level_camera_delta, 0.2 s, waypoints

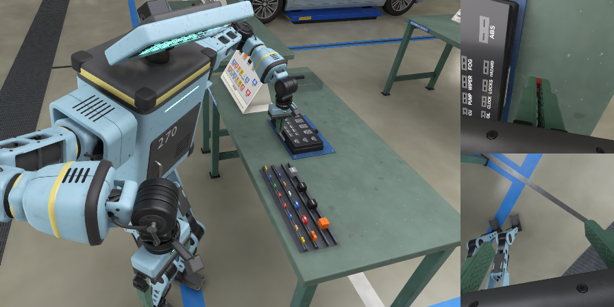R -102 620 361, 0 100 0, -47 0 -88, 110. L 249 854 1214, 0 100 -1, -96 0 -27, 4. Base. Camera 952, 2 64 77, 100 -4 0

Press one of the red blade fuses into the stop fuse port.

R500500500500500500500 L508500555501500499496 B500500500
